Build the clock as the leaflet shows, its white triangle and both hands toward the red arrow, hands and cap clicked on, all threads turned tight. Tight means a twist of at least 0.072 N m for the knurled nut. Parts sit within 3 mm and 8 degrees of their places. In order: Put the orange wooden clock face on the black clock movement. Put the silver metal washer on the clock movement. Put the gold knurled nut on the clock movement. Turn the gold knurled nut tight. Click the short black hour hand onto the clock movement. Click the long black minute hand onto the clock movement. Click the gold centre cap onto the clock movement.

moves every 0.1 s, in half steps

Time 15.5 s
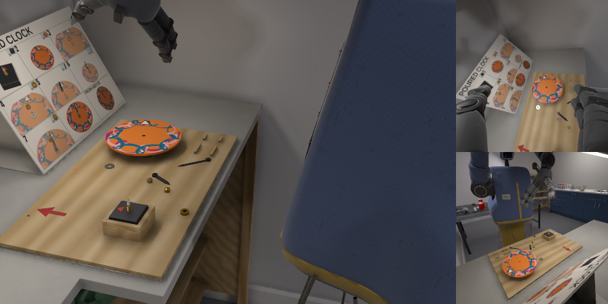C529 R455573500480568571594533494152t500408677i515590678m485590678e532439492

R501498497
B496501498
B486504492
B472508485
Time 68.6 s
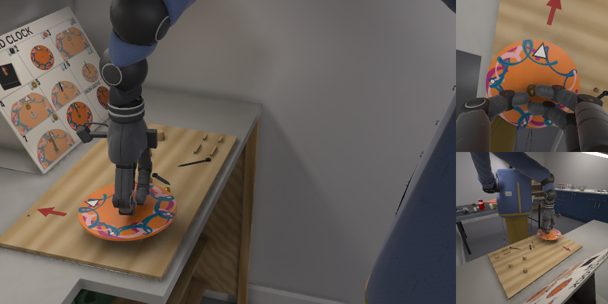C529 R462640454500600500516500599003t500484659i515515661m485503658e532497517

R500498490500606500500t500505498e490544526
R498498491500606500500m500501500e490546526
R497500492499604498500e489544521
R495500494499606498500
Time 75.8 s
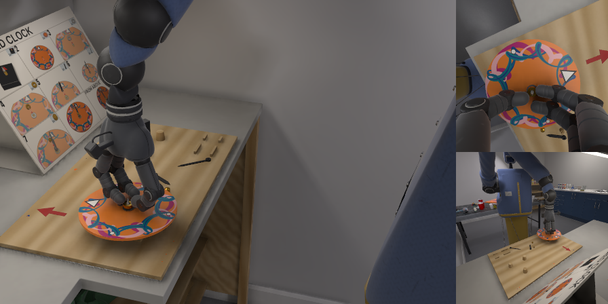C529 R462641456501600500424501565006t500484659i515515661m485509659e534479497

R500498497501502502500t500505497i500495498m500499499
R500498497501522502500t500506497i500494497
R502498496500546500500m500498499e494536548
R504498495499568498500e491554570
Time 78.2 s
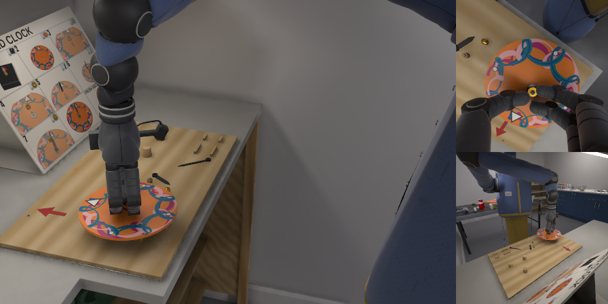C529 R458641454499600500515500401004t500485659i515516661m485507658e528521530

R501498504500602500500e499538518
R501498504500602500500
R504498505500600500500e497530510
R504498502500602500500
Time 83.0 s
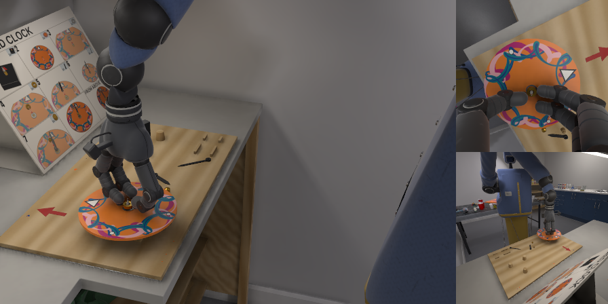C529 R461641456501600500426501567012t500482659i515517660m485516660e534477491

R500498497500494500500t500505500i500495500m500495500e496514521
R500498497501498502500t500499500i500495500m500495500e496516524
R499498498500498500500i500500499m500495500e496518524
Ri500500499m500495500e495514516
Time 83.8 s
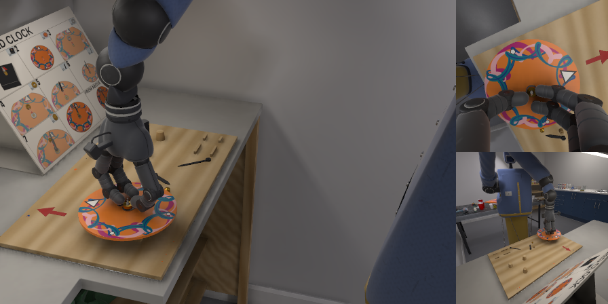C529 R461641456501600500424501565006t500483659i515514660m485509659e534480497

R503500498501518502500t500503499i500496499m500501500
R503500498500542500500m500501501e495530539
R504498495499564498500e492552567
R504500495500578500500t500503498i500496498
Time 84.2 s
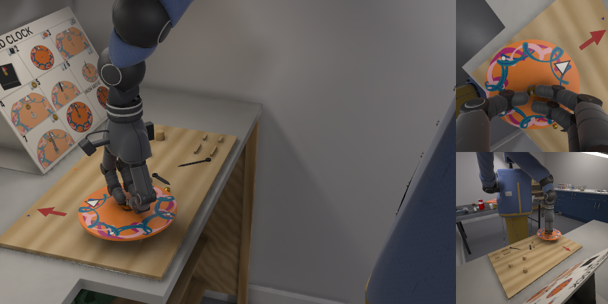C529 R462641455501600500450501587006t500483659i515514661m485510660e534484504

R505500494500586500500t500504497i500495497m500499499
R504500492502596499500
R503500490502602499500t500505497m500498499
R500498490500604500500i500494497
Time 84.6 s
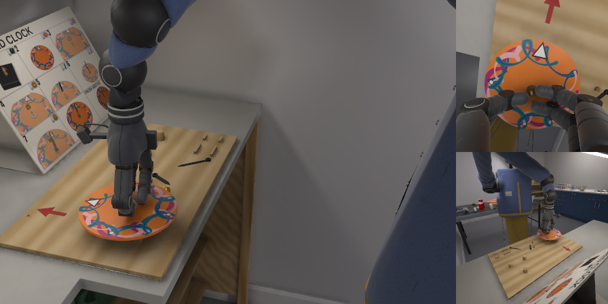C529 R462641454500600500518500598006t500483659i515515660m485508659e532493513

R500498490500602500500
R499498493500602500500t500506497e491542527
R498498491502602499500
R495498491499602498500
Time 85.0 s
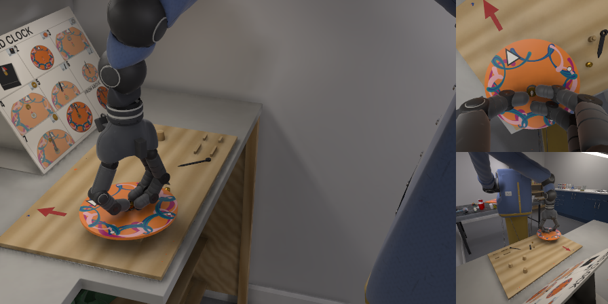C529 R462641453500600499580500560005t500484659i515515661m485508658e531501520

R494500492500602500500e491544525
R495500496500602500500e492540519
R496498495502598499500
R495498496502592499500
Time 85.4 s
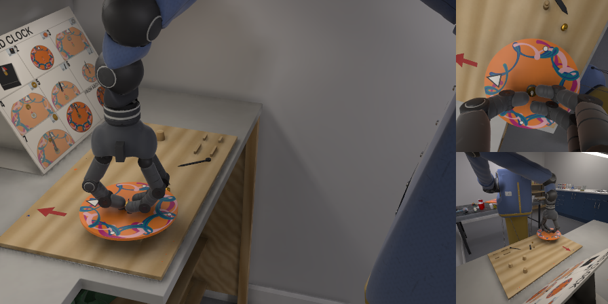C529 R461641452500600499600500492005t500484659i515515661m485508658e530509524

R495500496500588500500e495524509
R496500498500594500500e496520508
R494498499500600500500
R494498499500604500500e494538515
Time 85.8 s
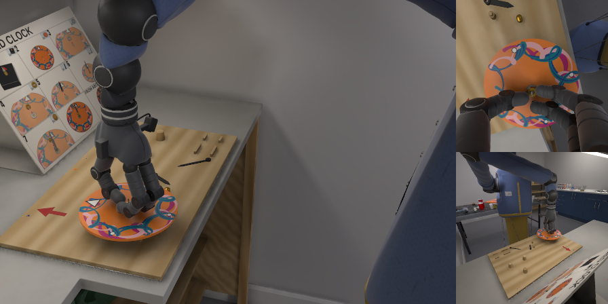C529 R459641453499600500572500430005t500484659i515515661m485508658e529515527

R495500504500604500500
R497498502500602500500
R497500502499600498500e495536514
R498500504502602499500
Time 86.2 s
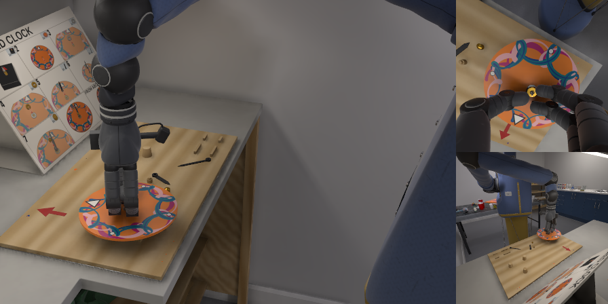C529 R458641454499600500505500400005t500484659i515515661m485508658e528522530

R500498503502602499500
R500498503500602500500
R501500504500602500500e499536516
R502498503500602500500
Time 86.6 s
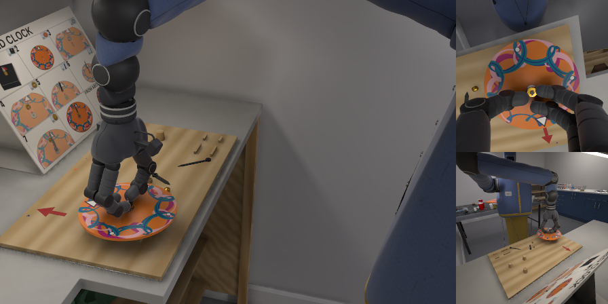C529 R459641455500600500437500423005t500484659i515515661m485508658e528529533

R504498502502600499500e498526507
R504498502500598500500e500510503
R506498501500594500500
R504498499500586500500t500503499i500495498e502516509
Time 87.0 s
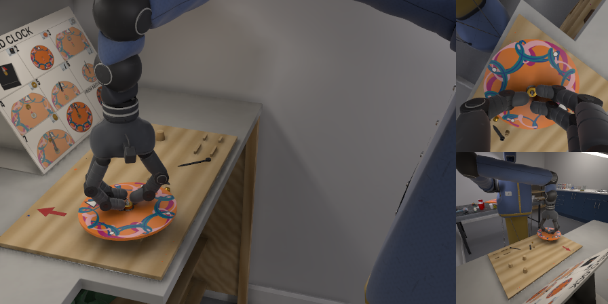C529 R460641456500600501402500481005t500484659i515515661m485508658e528533535

R504500499500564500500t500501500i500498499e502492499
R502498499500538500500t500499500i500501500m500501500e502474493
R502498499500516500500t500498500i500503500m500503500
Rt500496500i500504500m500504500
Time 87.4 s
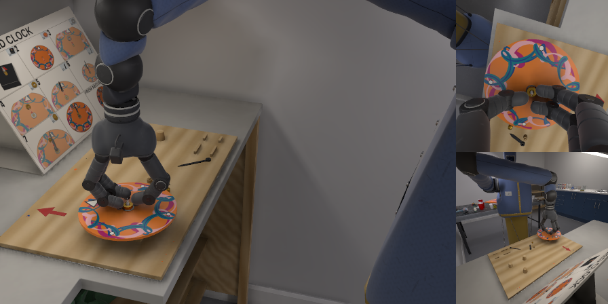C529 R460641456500600500400500506008t500482659i515516661m485509658e529530534

R500500497500500500500i500503500m500507501
Rt500499499m500507501
R500498497500490500500i500500499
R498496497500456500500m500503501e501484494
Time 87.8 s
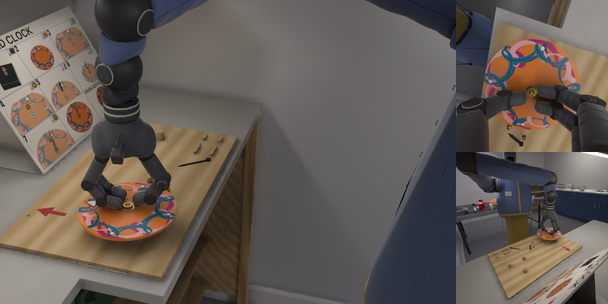C529 R460641456500600500400500500014t500480659i515518660m485516659e529530535

R498496497500420500500
R496498495500402500500e499466483
R495498494500398500500m500501500
R494498492501398502500
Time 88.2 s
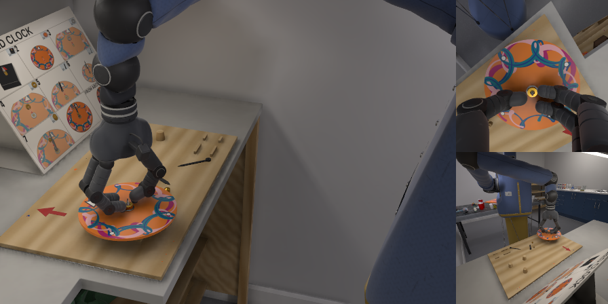C529 R459641456500600500423500436015t500481658i515518660m485517660e529523531

R497498492501400502500e499470483
R499498493500400500500e501466482
R498496491500398500500
R500498490500396500500
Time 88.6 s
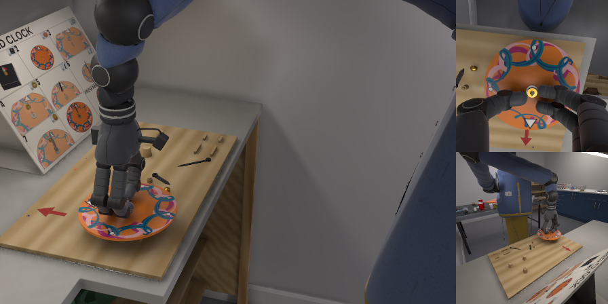C529 R458641454500600500487500401015t500481658i515518660m485518660e529516527

R501498492500396500500e501466479
R502498493500396500500
R504496492498394501500e504460476
R504498492498392501500
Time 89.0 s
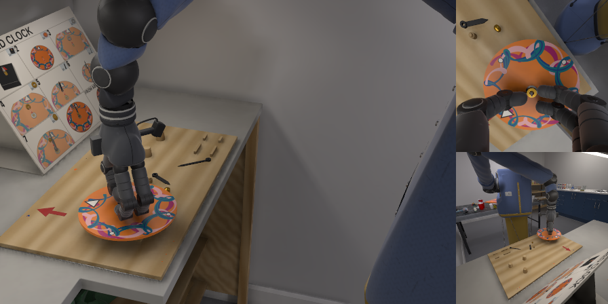C529 R459641453500600500559500419015t500481658i515518660m485518660e529508522

R505498494498392501500
R508498494500394500500e503462472
R508498497501394502500e505458471
R508498497500394503500e506460472
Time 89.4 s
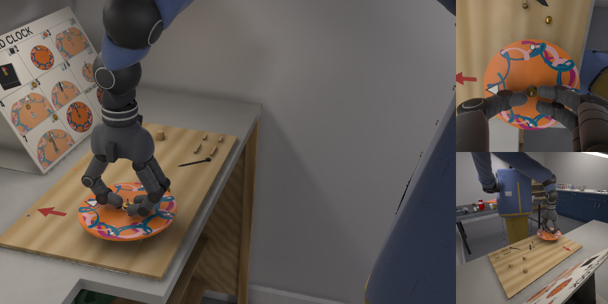C529 R460641452500600500599500484015t500481658i515518660m485518660e530499516

R509498498498392501500e506464472
R507496499500394500500e507464469
R506498501500394500500
R507498502500394500500e506466465
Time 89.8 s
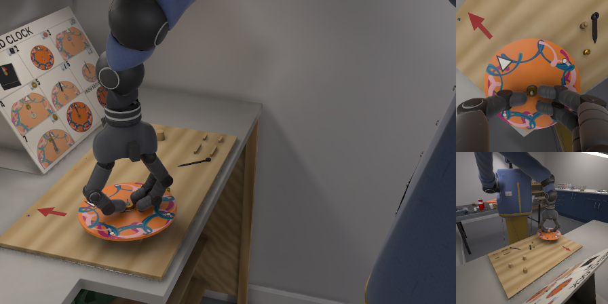C529 R461641453500600500581500558015t500481658i515518660m485518660e532491509

R506498505500394500500
R505498504500394500500e506464459
R502496503498394501500
R501496504498394501500
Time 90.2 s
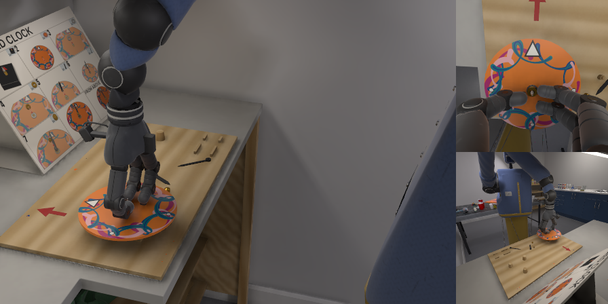C529 R462641454500600500517500598015t500481658i515518660m485518660e533482500

R501498507500394500500e503470452
R499498506500394500500
R498498504500400500500e500482464
R498498504500414500500e497508510
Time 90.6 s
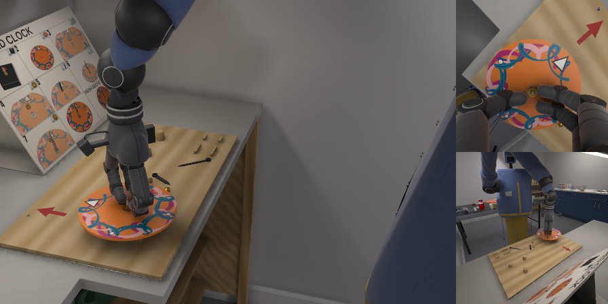C529 R462641455501600501447500585015t500481658i515518660m485518660e534476490

R498498504500434500500e495524539
R498498501498458501500e497524538
R500498500500476500500t500505500i500495500m500495500e496514521
hold
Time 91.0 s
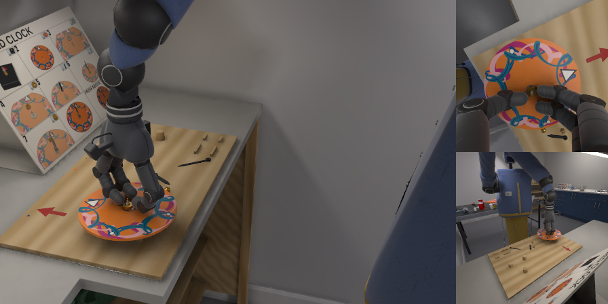C529 R462641456501600500425500566011t500483658i515516660m485516660e534480496

R502498496500496500500t500505500m500495500
R499498496t500499500i500501500m500495500
Ri500500499m500495500
Rm500495500
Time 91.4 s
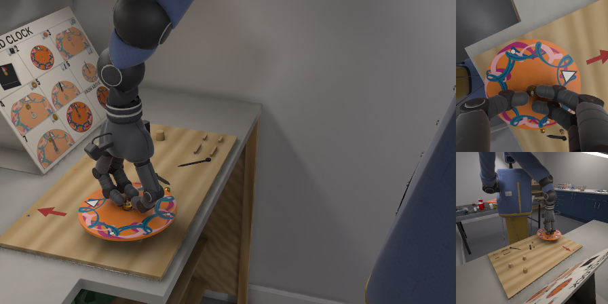C529 R461641456501600500424501565007t500483659i515516660m485510660e534480497

Rt500501499i500499499m500500499
R502498499t500504498i500497499m500500499
Rt500505500i500496500m500498500
Rt500501500i500500501m500500501
Rt500502499i500498499m500499500
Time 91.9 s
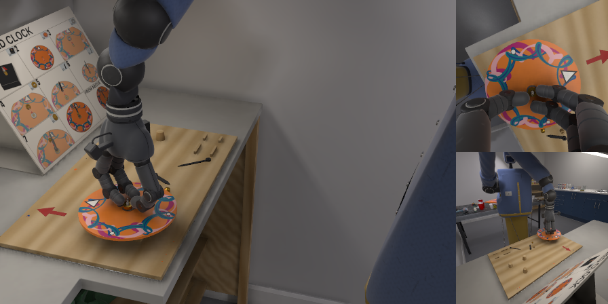C529 R461641456501600500424501565005t500484659i515516661m485508660e534480497

R502500499500518500500t500503497i500497497m500498498
R502500496500542500500t500504497i500496497e494538548
R504498495500570500500t500505498i500495498m500497499e493552566
R504498495502592499500t500505498
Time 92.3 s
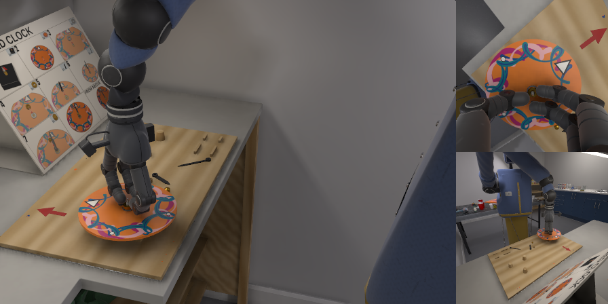C529 R462641455501600499453501588004t500484658i515516660m485506658e534485505

R502498493502604499500
R501498489502606499500
R500498490500606500500i500494497m500499500
R498500491500606500500
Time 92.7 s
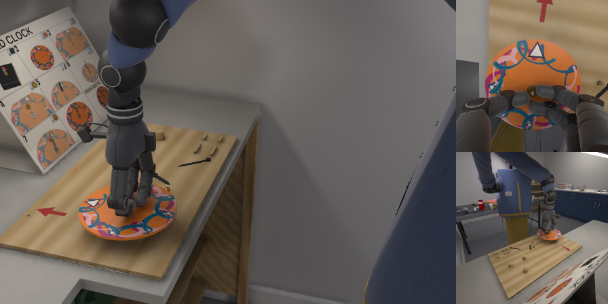C529 R462641454500600499528501596003t500485659i515516661m485505658e532494514

R498500491500606500500e491542530
R497498492502606499500
R497498492502606499500
R495500494500606500500
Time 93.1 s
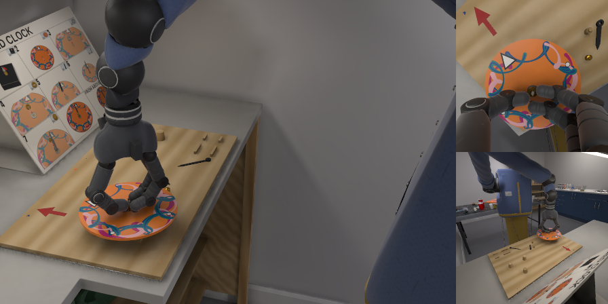C529 R461641453500600499587500549003t500485659i515516661m485504658e531503520

R494498495500606500500e492544522
R495498496502602499500e491540517
R496500498502596499500
R494498499500590500500e496524511
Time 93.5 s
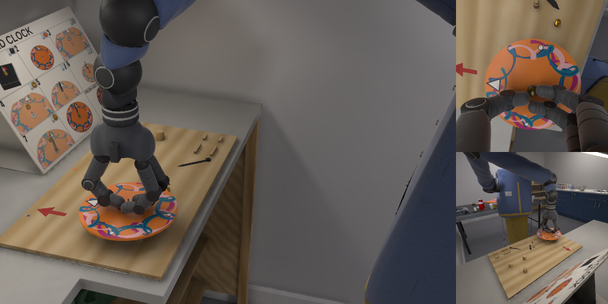C529 R460641453500600499598500479003t500485659i515516660m485504658e529511525

R494498499500590500500e496516505
R496498501500598500500
R496498501500604500500e495536516
R495500504500604500500
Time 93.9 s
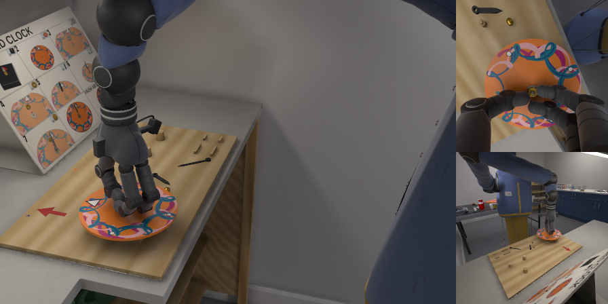C529 R459641453499600500560500420003t500485659i515516661m485504658e529516527

R497498502500602500500
R498498504500602497500
R500498503500602497500e496532511
R501500504502600499500
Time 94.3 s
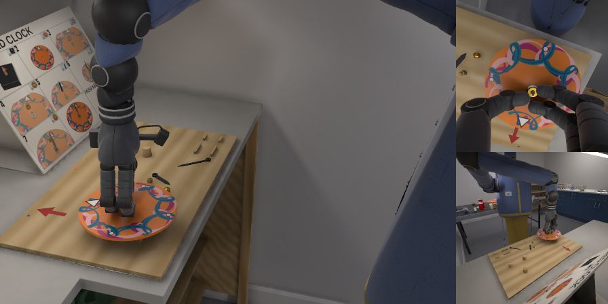C529 R458641455500600500490500401003t500485659i515516661m485504658e528524531

R502498503501600502500
R502498503500602500500
R504498502500602500500e499532511
R504498502502602499500
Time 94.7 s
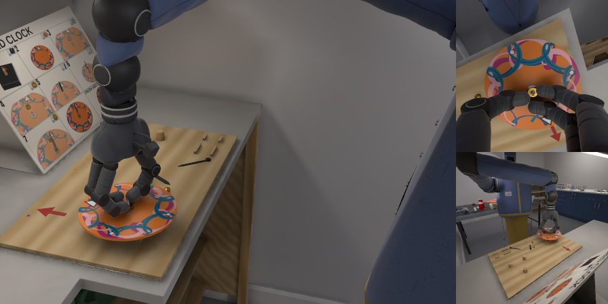C529 R459641456499600501426500433003t500485659i515516661m485504658e528531534

R506498501502600499500e501514507
R506500501500594500500e501508504
R506498501500588500500t500504498i500494498
R504498499500568500500t500502499i500498499e502500503
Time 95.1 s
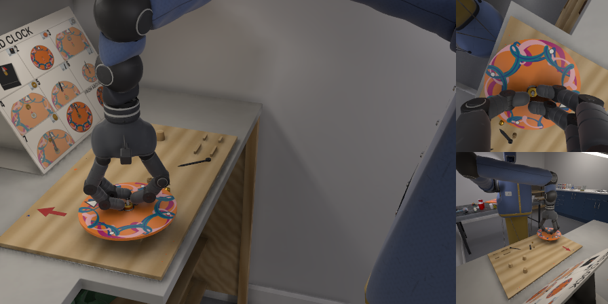C529 R460641456500600501400500493003t500485659i515516661m485504658e528533535

R502500499499544498500t500499500i500501500m500501500e502474493
R500498497500520500500t500498500i500503500m500502500
R500498497t500496500i500504500m500504500
R502498499500500500500t500496500i500505500m500505500
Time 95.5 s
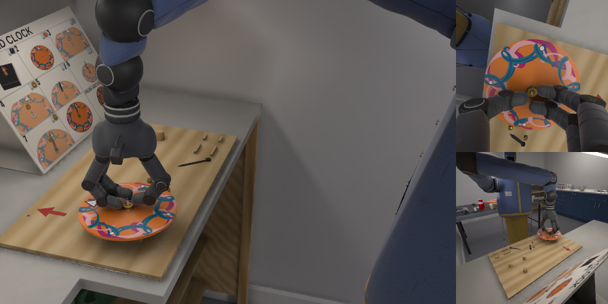C529 R460641456500600501400500506009t500482659i515519661m485507658e529530534

R502498499t500498500i500501500m500510501
Rt500502500i500496500m500507502
R499498496500474500500t500500499i500498500m500508502
R496498495500436500500m500505501
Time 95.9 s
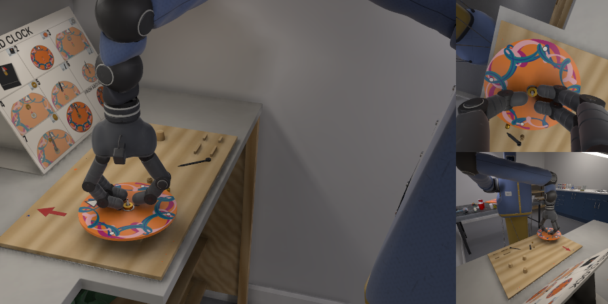C529 R460641456500600500400500494013t500481659i515518661m485516660e529529534

R495498494500408500500t500498500e499470486
R495498494501400502500m500502500e499464483
R495496494501398502500e499466483
R497498492500398500500e499470483
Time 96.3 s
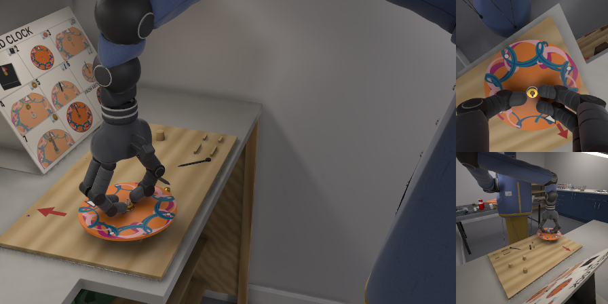C529 R459641455500600501430500429016t500480659i515518661m485518660e529522531

R497498492500398500500e499472483
R498498494500398500500e501468482
R498498491500398500500
R500498490500398500500
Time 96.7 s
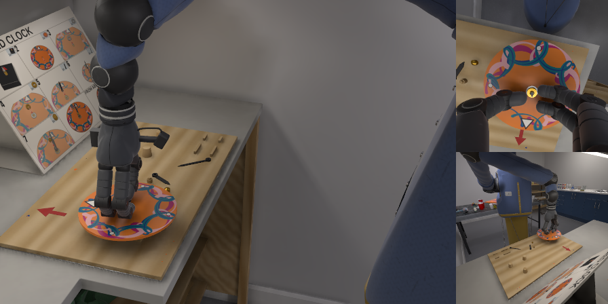C529 R458641454500600500496500400016t500480659i515518661m485518660e529515526

R503498490498398501500e502466480
R504498492498396501500e504462479
R505496494501396502500e504462476
R505498494501394502500e504464476
